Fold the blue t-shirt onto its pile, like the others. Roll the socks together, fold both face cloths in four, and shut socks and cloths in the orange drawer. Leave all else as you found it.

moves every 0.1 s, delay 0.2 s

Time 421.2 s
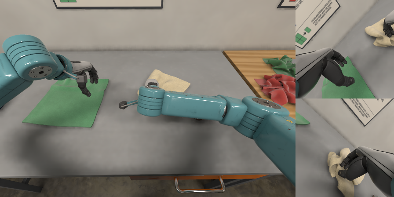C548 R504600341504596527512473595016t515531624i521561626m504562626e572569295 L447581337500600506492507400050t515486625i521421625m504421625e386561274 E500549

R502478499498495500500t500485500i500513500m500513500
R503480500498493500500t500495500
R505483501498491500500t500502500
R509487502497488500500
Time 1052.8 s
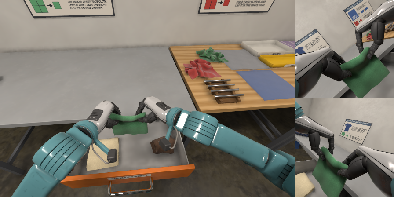C546 R493594320445581521461453579004t517533625i521552626m506552627e595594273 L472593318517587545494547412004t516467625i521447626m503449626e413606240 E494546

hold
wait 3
R501504499499500500500 L500504499499500500500
R502508498498500499500 L500508498498500500500
R502512497496501498500 L501512497496500501500
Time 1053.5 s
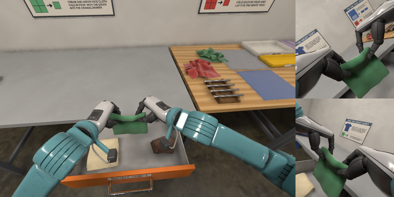C546 R493594320445581521461453579004t517533625i521552626m506552627e595594272 L472594318518587545494547412004t516467625i521447626m503449626e413606240 E494546

R503515496496501498500 L501514497495500501500
R503516495496501497500 L501516496495501501500
R503516494495501497500 L501516494495501501500
R503516494494500497500 L501516494494500501500
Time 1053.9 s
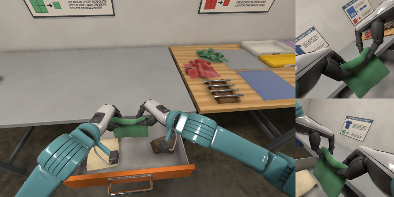C546 R494598319446582518461457581004t517533625i521552626m506552627e595595271 L472598317517589541493543410004t516467625i521447626m503449626e414607239 E494546

R504516494494500497500 L502515494493500501500
R504515493494500497500 L502515493493500501500
R503514491494500496500 L501515491493500501500
R503514491493500496500 L501514491493500501500
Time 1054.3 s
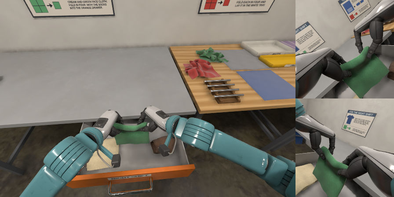C546 R495606316449586511460466585004t517533625i521552626m506552627e596596269 L474605314517593532492534406004t516467625i521447625m503450626e414608236 E494546

R504514491493500496500 L502513491492500501500
R504514491493500496500 L502513490492500501500
R504514490493500496500 L501513490492499501500i497526486
R503513489492500495500 L501513490491499501500t505457478
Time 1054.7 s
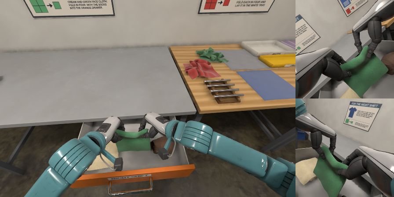C546 R496611312453588503459474587004t517533625i521551626m506552626e596596268 L475611310516596524492526404004t516467625i521447625m503450626e415608235 E494546

R504513489491500495500 L501513490490500501500
R504512489491500495500 L501512489490500502500
R503512489492500495500 L501511489491500502500i497526486
R503509491493500496500e500498504 L500509491492500501500
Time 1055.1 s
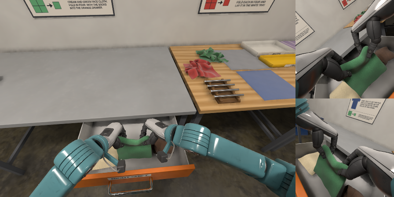C546 R497617307458590492457488590004t517532625i521551626m506552626e595596268 L476617305516598510492512401004t516467625i522447625m503450626e418609235 E494546

R503507494495500497500 L500507493494500501500
R502504497497500498500
hold
hold
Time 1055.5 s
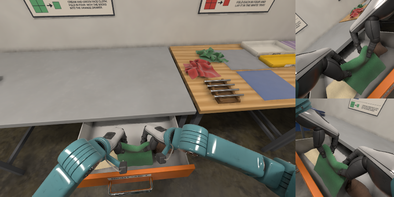C546 R497620303462591485457497590004t517532625i521551626m506552626e595596269 L477620301515599501492503400004t516467625i521447625m503450626e419610235 E494546

hold
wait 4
R502503501 L498503500499500501500
R502506501499500499500 L498506500
R502508501498500498500 L498508501498499501500e496499500
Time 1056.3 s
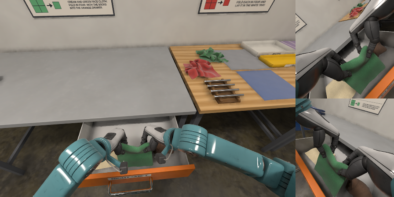C546 R497620303462591484457498590004t517532625i521551626m506552626e595596269 L477620301515599501492502400004t516467625i521447625m503450626e419610235 E494546

R501509502 L498510501
R501510503499500498500 L497510502498499501500
R501510503498500498500 L497510503498499501500
R501509504 L498508505498498501500
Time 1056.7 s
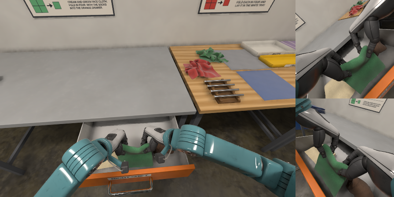C546 R497624303463591483457500590004t517532625i521551626m506552626e594597268 L477624301514599499493500400004t516467625i521447625m503450626e418610234 E494546

R501509506498500499500 L498508505498498501500
R501509507498500499500 L497508507498498500500
R501508508 L496508508498498500500
R501507508499500498500 L497507509498498501500
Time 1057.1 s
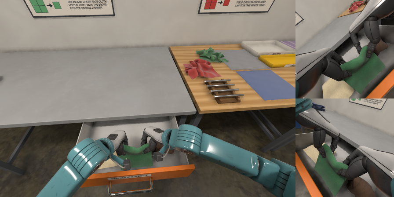C546 R497628305464591480457503590004t517532625i521551626m506552626e593597269 L476627303514599497495497400004t516467625i521448625m503450626e419610235 E494546

R501507509498500498500 L497507509
R501507509 L497506509498499501500
R501506509499500499500 L497506509498498501500
R501506509499500499500 L497506509
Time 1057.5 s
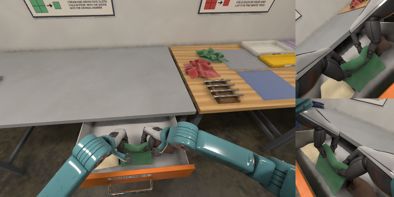C546 R497630308465591478457505590004t517532625i521551626m506552626e592597270 L476631306514599495497495400004t516467625i521448625m503450626e420610237 E494546

R501506510498500498500 L497505509499498501500
R501506510 L497505509
R501505509 L497505509498499500500
R501504507499500499500 L497504507498499500500
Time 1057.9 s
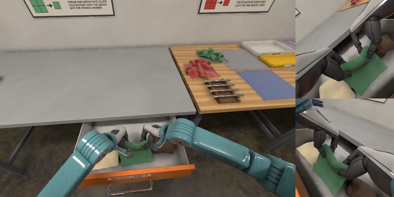C546 R496633312465591476457507590004t517532625i521551626m506552626e590597272 L476633310514599493499493400004t516467625i521448625m503450626e422610239 E494546

R501503505 L497503506
L498501503500499501500
R502501502 L498500501
hold
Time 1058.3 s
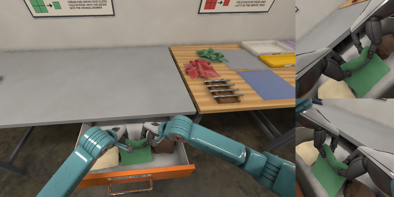C546 R496634314466591476458508590004t517532625i521551626m506552626e589596273 L475634312515599491500491400004t516467625i521448625m503450626e423609240 E494546

hold
R501502502500500498500 L497502502
R501504504 L497504504499500500500
R500505506500501498500 L497506507499501500500
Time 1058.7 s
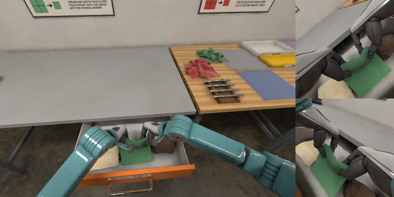C546 R496635315466591476458508590004t517532625i521551626m506552626e589597273 L475635313515599492500492400004t516467625i521448625m503450626e423609240 E494546

R500507508500502497500 L497507508499501500500
R500508508500502497500 L497507507499501500500
R500509507500501497500 L497507507
R501509506500501497500 L497508507
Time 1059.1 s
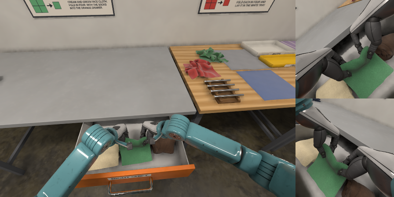C546 R495637318468592476460510591004t517532625i521551626m506552626e587597274 L475637315516598490499490400004t516467625i521448625m503450626e423609242 E494546

R501509505501502497500 L497509506500501499500
R501509505502502497500 L497510505
R501510504502502497500 L497510504501501500500
R501511503502501497500 L498510504
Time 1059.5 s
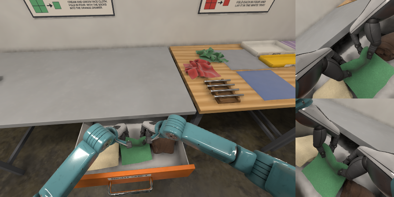C546 R495641320470593478462509592004t516532625i521551626m506552626e584598274 L475641318517598490498490401004t516467625i521448625m503450626e422609242 E494546

R502511503503501497500 L498510503502500500500
R502511502503501498500 L498511502502500500500
R501511501502502499500 L497511501502500500500
R501510500502501499500 L498509501502500500500
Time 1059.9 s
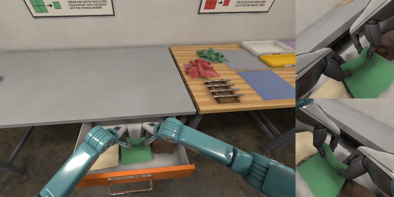C546 R495644321472594482464507593004t516533625i521551626m506552626e583599274 L475645319518598492497492400004t516467625i521448625m503450626e422609241 E494546

R502508500 L498506500
R502505500501500499500 L498504500
L498502500500500501500
hold
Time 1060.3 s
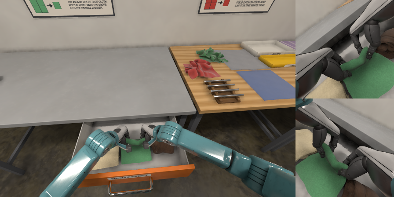C546 R495647322472595485465505594004t516533625i521551626m506552626e582600272 L475647319518598494497495400004t516467625i521448625m503450626e422610239 E494546

L498502500
L498501500
R502499499499500499500 L498498500
R502495498 L498494499499500501500
R502490498498499499500e504494506 L499489498498500501500
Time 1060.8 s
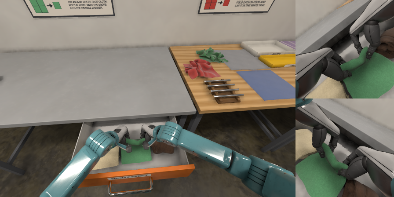C546 R495647321472595484465505594004t516533625i521551626m506552626e582600272 L475647319518598494497495400004t516467625i521448625m503450626e422610239 E494546

R503487498497499499500e505493508 L499486498497500501500
R503485497497499499500 L499484498
R502485496497499499500 L499484496497500501500
R502484495497500499500 L499484495497500501500
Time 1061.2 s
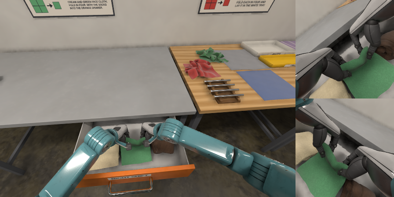C546 R495643320472594481464508593004t516533625i521551626m506552626e583599274 L475643318518598492497492400004t516467625i521448625m503450626e422609240 E494546

R502485495497500498500 L499484495497500500500
R502485494497500498500 L499484494497500500500
R502485493497500498500 L499485493496500501500
R503486492497500498500 L499486492496500501500
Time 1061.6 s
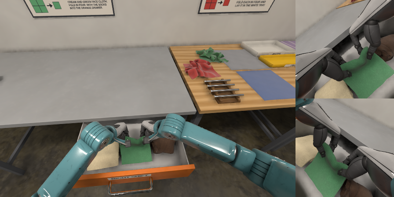C546 R495636318473594478464512593004t516532625i521551626m506552626e584597276 L475636316518598488497489401004t516467625i521448625m503450625e422609242 E494546

R503487492496500498500 L499486491496500501500
R502487491496500498500 L499486490495500501500
R502487490495499498500 L499486490495500501500e500497508
R503489489495499497500 L500488489495500501500e500498507
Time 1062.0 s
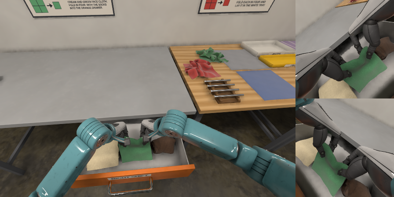C546 R496630314475593474465516592004t516532625i521551626m506552626e584596277 L476630312517597483497484401004t516468625i521448625m503450625e423608244 E494546

R503491487495500497500 L500491488494500501500
R503495486495500497500 L499495487494500501500
R502499486495500497500 L499499486494500501500
R502502488496500498500 L499501488495500501500
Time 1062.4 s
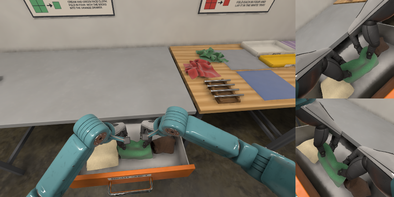C546 R496625308478592467465524590004t516532625i521551626m506552626e583595279 L476625306517595476497476403004t516468625i521448625m503450625e424608246 E494546

R503502491497500498500 L499501491
L499501495498500500500
hold
R501501500499499499500
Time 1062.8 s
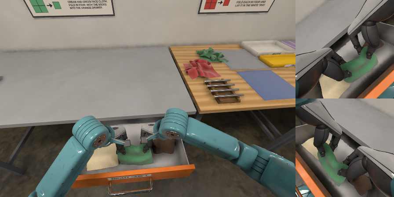C546 R497626304479591463466528590004t516532625i521551626m506552626e583596278 L477626302517594471497472404004t516468625i521448625m503450625e424608245 E494546

hold
hold
R502500500
hold
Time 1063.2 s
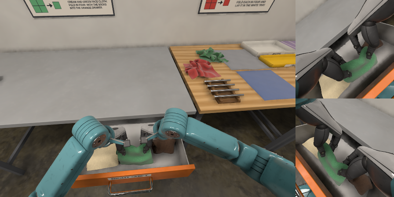C546 R497626304479590463465529589004t516532625i521551626m506552626e583596278 L477626302517594471497471404004t516468625i521448625m503450625e424608245 E494546

hold
R502498502502500500500 L498497502502500501500
R502495505505500502500 L498495505506500501500
R502493507509499503500 L498493507509501501500
R502493509511499504500 L498492509511501500500
R502493510511499505500e512497496 L497493510513501500500
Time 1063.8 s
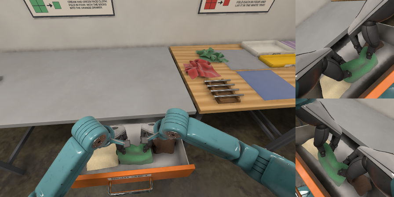C546 R497624305477592467464523590004t516532625i521551626m506552626e584596277 L476625303517596476497477403004t516468625i521448625m503450625e423608245 E494546

R502495511511500505500e512498496 L497494510513501500500
R501496511512500505500 L498496510513500500500
R501497510512499505500 L498497510513500500500
R501497510512499505500 L497497510513501500500
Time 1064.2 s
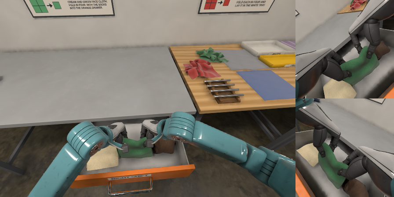C546 R497622310470594482463506593004t517533625i521551626m506552627e589595275 L476622308517598494496494400004t516467625i521448625m503450625e420608242 E494546

R500498510512499505500 L497497510513501500500i497527486
R500499511512499505500 L498498510513500500500m503515492
R501499511512499505500 L498499510513500500500
R501499511512499506500 L498500510513501500500m503516491
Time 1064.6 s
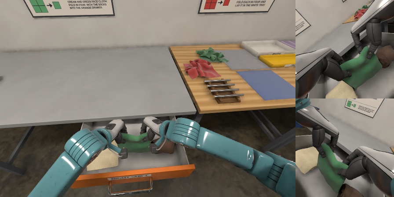C546 R496621314464593496462489592004t517533625i521551626m506552627e591596272 L475621313518598509495511401004t516467625i521447626m503450626e418608238 E494546

R501500510512499506500 L498500510513501500500t505456477i497527485
R501501511512500506500 L498500510513501499500
R500501511512500506500 L498501510513501499500
R500502510512499506500 L498502510514500499500
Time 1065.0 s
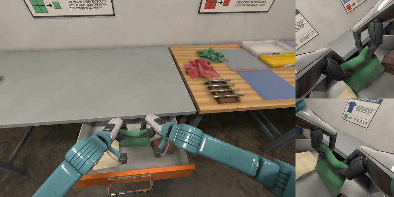C546 R496620320456589512462469587004t517533625i521552626m506552627e595598266 L475620318518594529494531405003t516467625i521447626m503450626e415609232 E494546

R500502510512498506500 L498503510514500499500
R500503510512499506500 L499503509513501500500e499500489
R500503509512499506500 L499503509513501500500e501500489
R500504509512499505500 L499504509513500499500e506502487
